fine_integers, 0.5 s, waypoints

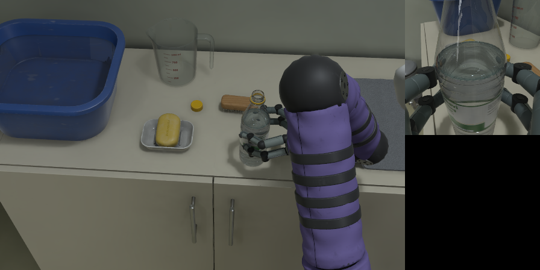R 215 -421 98, 91 -33 -26, -34 -94 -1, 52, tips 18 -35 146, 18 33 146, -18 37 146, -18 -37 146. Camera 244 333 977, 7 -64 -77, -100 -8 -2
21545,-42051,9786,23023,-4104,17719,5249,1843,-3524,14625,1842,3325,14605,-1842,3671,14609,-1842,-3675,14611

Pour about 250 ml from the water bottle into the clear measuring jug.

21551,-42042,9924,23024,-4104,17720,3363,1843,-1176,13946,1842,19,13531,-1842,595,13770,-1842,-639,13775
